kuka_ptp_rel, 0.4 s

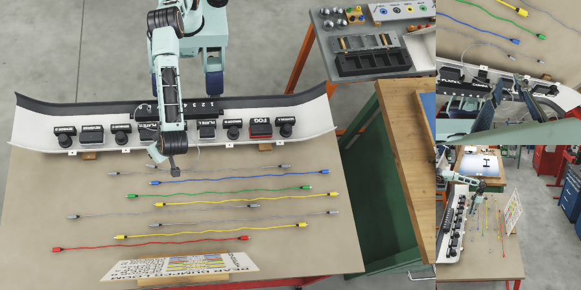R joints 14 54 19 54 -28 94 -30, 587 -116 155, -33 -22 -92, 56 -83 0, 31. Torso joints 386. Base. Camera 1132 -18 1397, -41 8 -91, 8 100 5

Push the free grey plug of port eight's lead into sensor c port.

PTP_REL {A1 -5.72, A2 0.78, A3 0.11, A4 6.29, A5 -15.03, A6 -0.95, A7 -11.98}
